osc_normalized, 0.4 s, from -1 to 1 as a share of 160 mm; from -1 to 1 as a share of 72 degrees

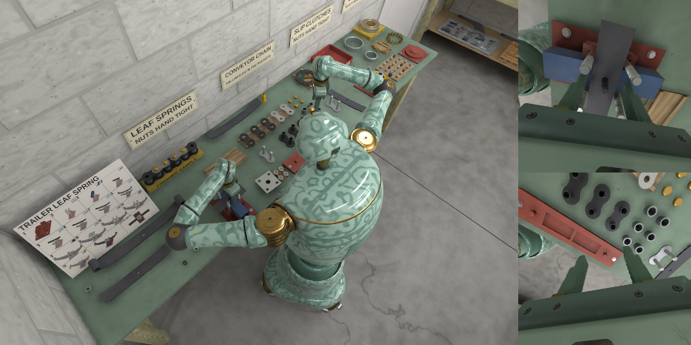R 413 -382 221, -1 0 -100, 72 -69 -1, 56. L 382 200 96, 0 0 -100, 100 0 0, 55. Base. Camera -142 536 1268, 38 -37 -85, -70 -71 0

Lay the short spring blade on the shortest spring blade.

[0.266, -0.496, -0.188, 0.001, -0.004, -0.144, -0.02, 0.002, 0.190, 0.446, -0.003, 0.001, -0.070, 0.01, 0.000, 0.000, 0.000]
